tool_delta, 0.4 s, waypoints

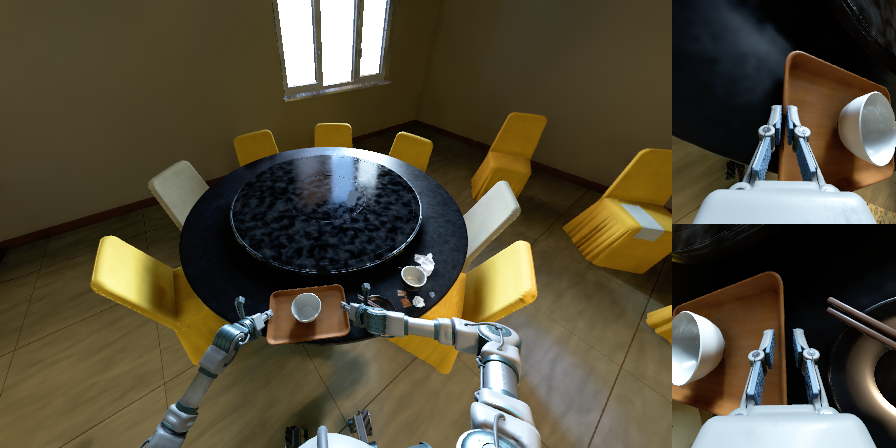R 46 866 441, -39 71 59, 90 41 11, 24. L -269 864 405, 24 70 67, 89 -44 14, 6. Base. Head -10 43. Camera 892, 0 68 73, 100 0 0

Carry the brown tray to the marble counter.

R498501503500500500476 L500500501501500501494 B500500500
